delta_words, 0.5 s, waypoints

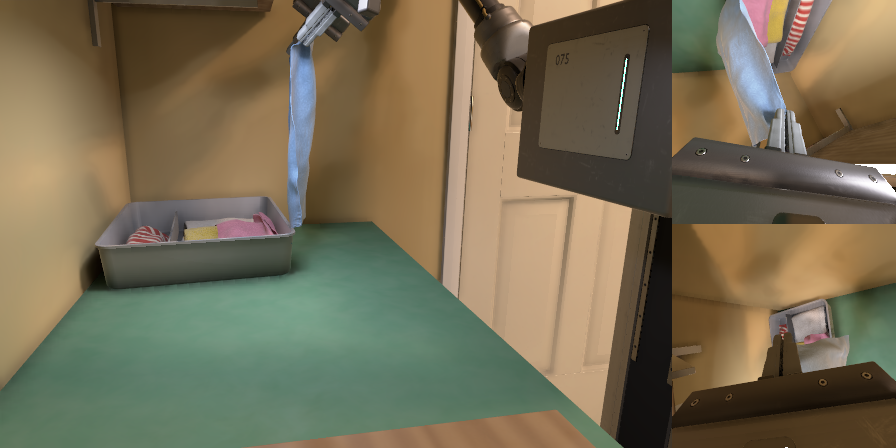R -89 -113 1081, -62 72 32, 78 56 28, 2. L -49 -113 860, -65 61 46, -76 -55 -34, 2. Base. Camera 301, 0 24 97, 100 0 0

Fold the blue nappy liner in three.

R left 5 up 3 away 8 tipleft 1 close 1 L left 5 up 3 away 6 tipleft 1 close 2 B500500500
